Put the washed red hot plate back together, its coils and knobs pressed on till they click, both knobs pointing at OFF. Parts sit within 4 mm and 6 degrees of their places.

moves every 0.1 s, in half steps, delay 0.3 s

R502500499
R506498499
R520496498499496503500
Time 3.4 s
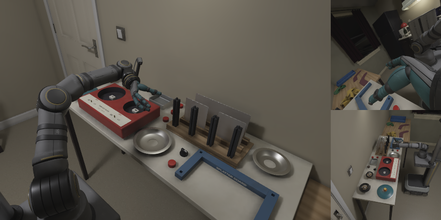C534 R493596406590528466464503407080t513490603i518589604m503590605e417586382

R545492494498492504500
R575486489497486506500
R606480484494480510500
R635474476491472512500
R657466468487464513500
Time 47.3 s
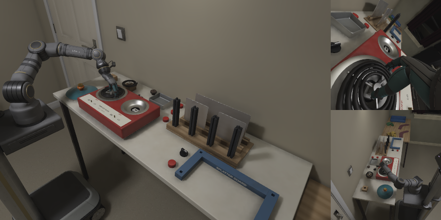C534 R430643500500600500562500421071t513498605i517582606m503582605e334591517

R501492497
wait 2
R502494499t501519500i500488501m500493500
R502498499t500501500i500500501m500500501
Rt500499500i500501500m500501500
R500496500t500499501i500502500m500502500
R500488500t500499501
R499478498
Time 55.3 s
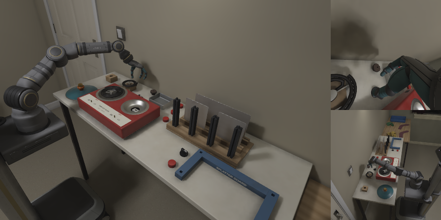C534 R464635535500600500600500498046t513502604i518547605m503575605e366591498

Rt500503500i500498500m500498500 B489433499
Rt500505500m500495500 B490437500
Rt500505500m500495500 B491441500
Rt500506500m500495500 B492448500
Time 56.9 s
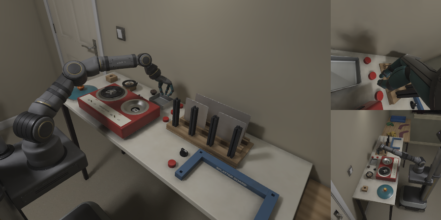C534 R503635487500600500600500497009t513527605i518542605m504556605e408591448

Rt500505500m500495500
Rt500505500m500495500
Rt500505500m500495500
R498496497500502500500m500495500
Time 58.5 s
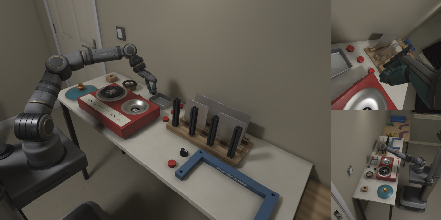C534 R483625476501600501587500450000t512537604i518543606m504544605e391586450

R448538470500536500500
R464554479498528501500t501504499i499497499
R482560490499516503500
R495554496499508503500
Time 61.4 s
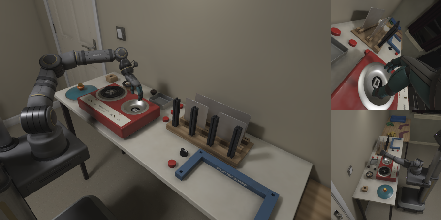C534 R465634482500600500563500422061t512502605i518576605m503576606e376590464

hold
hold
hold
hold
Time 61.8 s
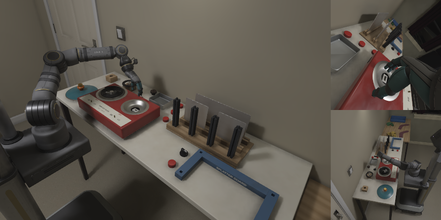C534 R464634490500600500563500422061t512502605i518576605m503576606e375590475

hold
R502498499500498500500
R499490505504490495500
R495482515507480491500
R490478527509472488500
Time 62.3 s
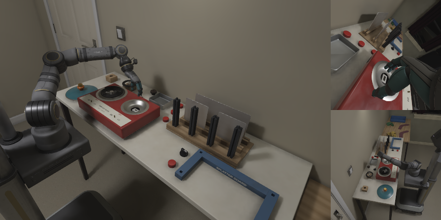C534 R464634489500600500563500422061t512502605i518576605m503576606e375590474

R489482537511466487500
R486488543511462487500
R487492545508460486500
R487496545505458488500
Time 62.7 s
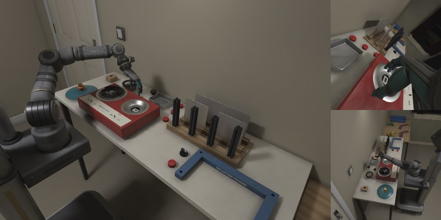C534 R463631492504600504571500429061t512502605i518576605m503576606e370588473

R487498545503458489500
R487500545502458492500
R489500544500458493500
R490500546500456493500
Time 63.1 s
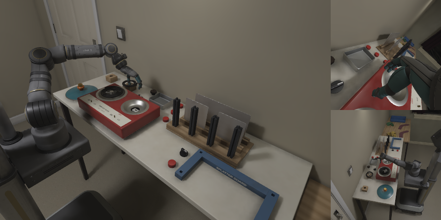C534 R461630501511599511586496449061t512502605i518576605m503576606e363585469

R489502544499456494500
R489502544499456494500
R488504542499458494500
R490504543499458494500
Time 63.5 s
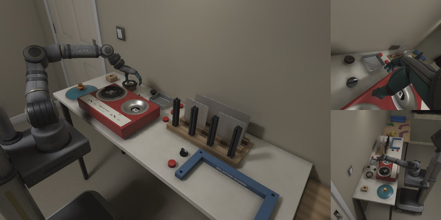C534 R458630509512598514596491475061t512502605i518576605m503576606e360581465

R489504541496458493500
R490504543496458493500
R489506541496458493500
R490506543499456494500
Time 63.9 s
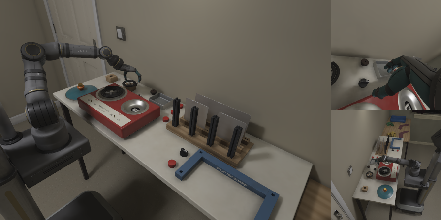C534 R456630518512598516599487502061t512502605i518576605m503576606e361577462

R489506541497456495500
R489506541497456495500
R490506543497458495500
R490508543497458495500
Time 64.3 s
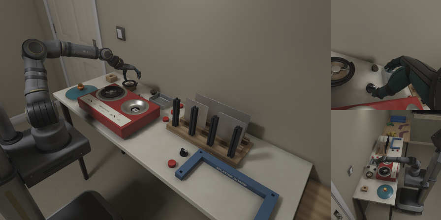C534 R453631526512598517594483529061t512502605i518576605m503576606e365572459

R490508543495458496500
R489508544495456496500
R489510544495456496500
R489510544494458497500
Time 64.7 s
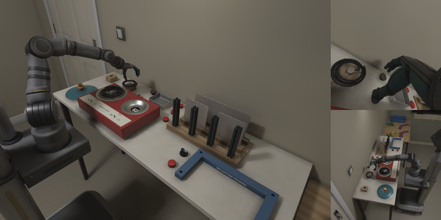C534 R451633534511598517582481554061t512502605i518576605m503576606e374568456

R489512544492458498500
R489512544490458499500
R490514546488458500500
R490516546488458503500
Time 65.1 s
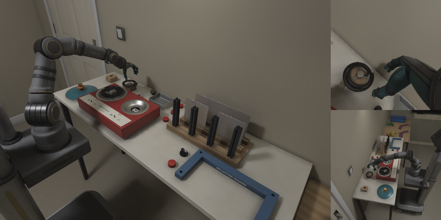C534 R449635542509598516563482575061t512502605i518576605m503576606e384568455

R489522544484460505500
R493526539483462507500
R493532532482466508500
R497542518488476507500e524548532
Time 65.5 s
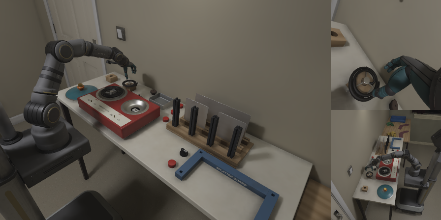C534 R447638550506599511541488591061t512502605i518576605m503576606e394572458

R500546507e510532522
R500534500e503514510
R502516499500500500500e504504502
hold
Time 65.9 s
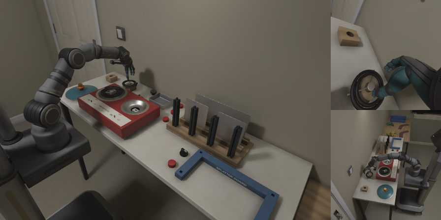C534 R445644556500600500520499598061t512502605i518576605m503576606e401582465

hold
hold
R502510499
R502520499500502500500
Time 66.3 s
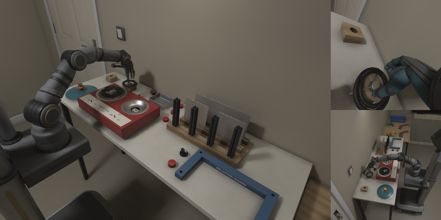C534 R445648556500600500519500598061t512502605i518576605m503576606e401583466

R502524499
R500518500
hold
hold
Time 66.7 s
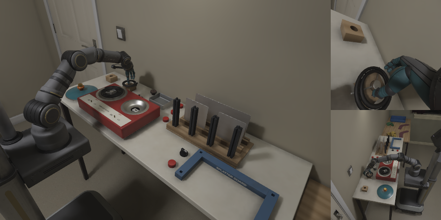C534 R445651556500600500520500598062t512502605i518576605m503576606e402584466

R501500497
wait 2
Rt500502500i500498500m500497500
R501500497t500504500i500495500m500495500
hold
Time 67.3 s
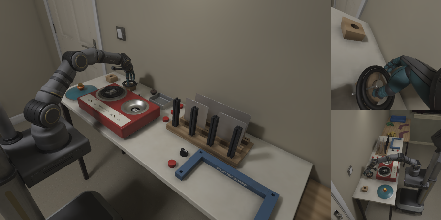C534 R445652556500600500520500598062t512502605i518577605m503576606e402585467

Rt501500500i501500500m500500499
R502500499t501517499i500491500m500495499
R502496499t502534495i499480498m500490498
R502470499t503545488i499472495m500485497
R502440499i499472495
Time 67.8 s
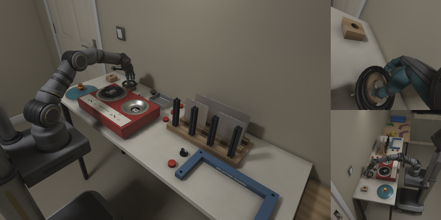C534 R445653556500600500520500598059t513502604i518574605m503574605e402584467

R500414500t504544487i499469494m501482497
R499406498
R500410500
R502424499
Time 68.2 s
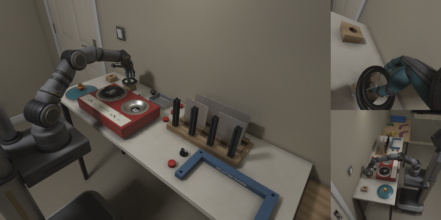C534 R445646556500600500520500598055t512506605i518574605m503574605e401583466

R502452499
hold
hold
hold
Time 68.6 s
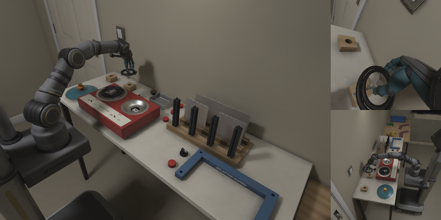C534 R445631556500600500520500598054t513506605i518573605m503573605e400581464

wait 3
R501498497
hold
R501498497
hold
hold
B497497500
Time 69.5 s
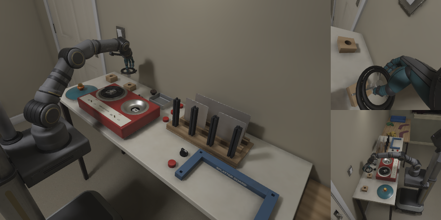C534 R445630556500600500520500598054t513506605i518573605m503573605e400580464

B489487499
B478475499
B471467498
B470466498
B475472498
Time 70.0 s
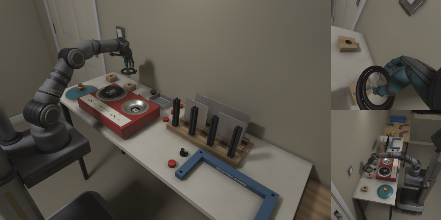C534 R445630554500600499520501598054t513506605i518573605m503573605e401580461

B485483499
hold
hold
hold
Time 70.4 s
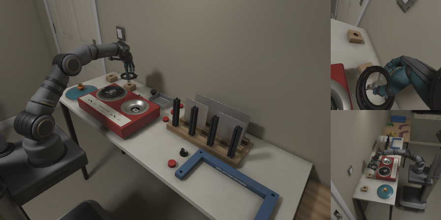C534 R449629535500600500520500598054t513506605i518573605m503573605e403580444

hold
hold
R508480474500510500500
R517464450500522500500
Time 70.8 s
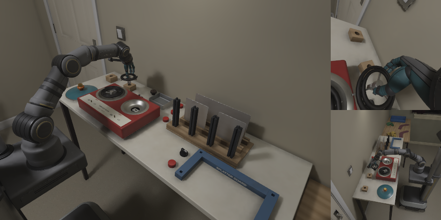C534 R449630534500600500520500598054t513506605i518573605m503573605e403580442

R527460419500532500500
R531468403500538500500
R534482392500542500500
R535488391500542500500
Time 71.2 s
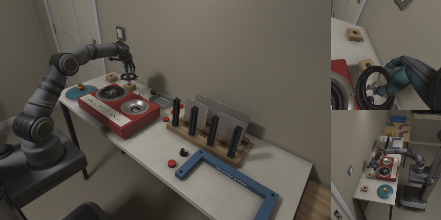C534 R450627530500600500526500597054t513506605i518573605m503573605e402576439

R535494394498542501500
R534498396498544501500
R535504398498544501500
R534508396500544500500
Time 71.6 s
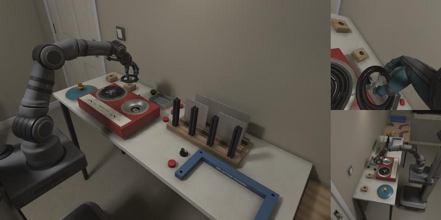C534 R456623511500600501550499587054t513506605i518573605m503573605e395565427

R535516394498542501500
R535524394497542499500
R532540412497536499500
R522556436500528500500
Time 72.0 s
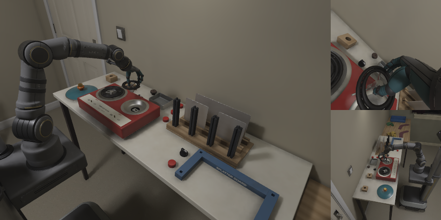C534 R462624492500600501572500570054t513506605i518573605m503573605e391560418

R514562464500516500500
R505558485
R502536496
R502516499
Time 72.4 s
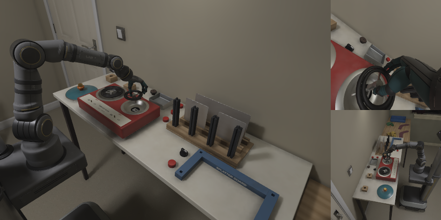C534 R468631475500600501586500551054t513506605i518573605m503573605e390558412

hold
hold
hold
hold
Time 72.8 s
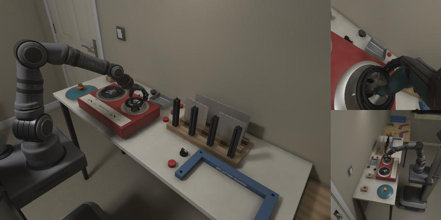C534 R468639473500600500588500548054t513506605i518573605m503573605e390559415

R501498502
hold
R499498503
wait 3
R503502501
R505506501499502503500
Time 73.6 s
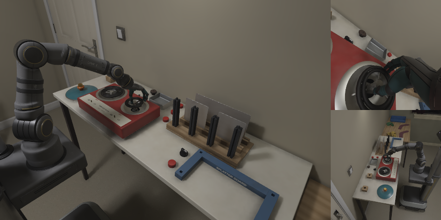C534 R468638474500600500587500548054t513506605i518573605m503573605e390559415

R504512502
R503514501
R500514500
R502514499
hold
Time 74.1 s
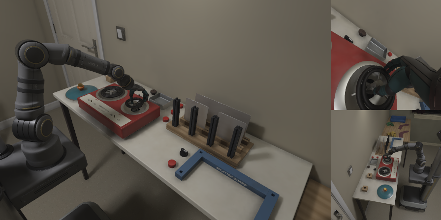C534 R469640474499600500588501548054t513506605i518573605m503573605e391559416

hold
hold
R500500500t502534493i498477497m501487499
R500502500t500512500i499492500m501495500
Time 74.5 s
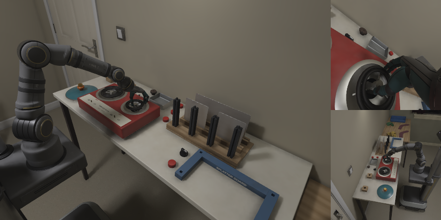C534 R469642474499600500588501548054t513506605i518573605m503573605e391560417

Rt500499500i500501500m500501500
Rt500499500i501501500
R502490499t500499500i500502500m500502500
R502482499t500499500i500502500m500502500
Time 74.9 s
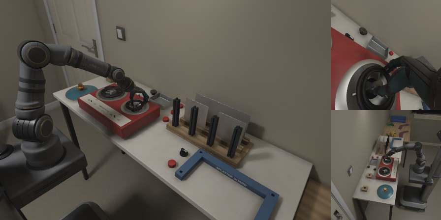C534 R469643474499600500588501548055t512505605i518574605m503574606e391560418

R508478502502500496500t500495499i500506500m500506500
R515482505503500494500i500505500m500504500
R522492510t500499500i500501500m500501500
R522502510i499497500m500498500
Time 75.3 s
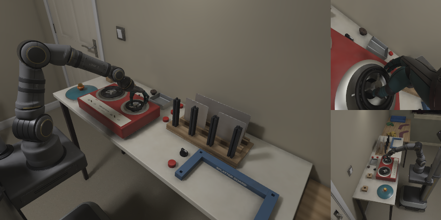C534 R469641474499600500588501548060t512503605i518576605m503576605e391560417

R516518507t500503501i499496500m500497500
R508526502
R503530501t501502500
R502538499
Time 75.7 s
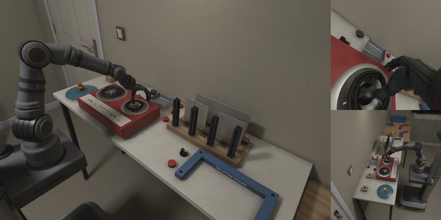C534 R472640476502600501588498548066t512500604i518579605m503579605e392560418

R502538499t501505500
Rt501507501
Rt501508501
R500530500t501508501
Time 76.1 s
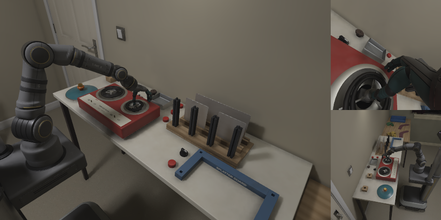C534 R473641476501600502588498548066t512498604i517576605m503577606e393561420

R499506498t501509501
R496482498t502510501
R485480490501500495500t502510501
R475486485499500498500t501504500
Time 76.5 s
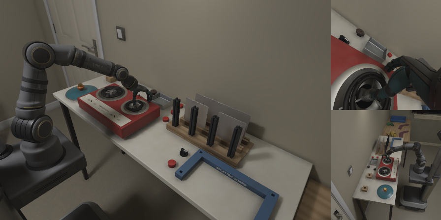C534 R473641476499600501588500548066t512498604i517576605m503577606e394561420

R476502484t500497500
R489510493t499495500
R499518498
R502524499
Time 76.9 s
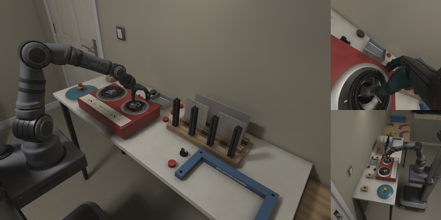C534 R470639475500600500588500548056t514508605i517576605m503577606e391560417

R502520499
hold
R500502500
hold
